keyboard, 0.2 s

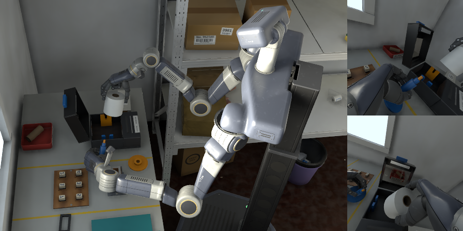R -153 1350 1368, -14 95 -29, -99 -12 8, 74, tips 14 4 125, 24 94 127, 7 93 125, -10 43 56, -22 41 51. L -196 1475 1174, 25 55 79, 95 0 -31, 22, tips 15 -28 125, 21 -65 126, 4 -65 125, -12 -65 121, -28 -66 109. Base. Camera 1549, 5 72 69, 100 -7 0

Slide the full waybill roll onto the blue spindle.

R> a3 r2 s46 k6 e1 j3 x15 L> x18 thumb 2 -19 -7 index -1 10 -4 middle 0 5 -2 ring 0 2 0 little 0 2 0
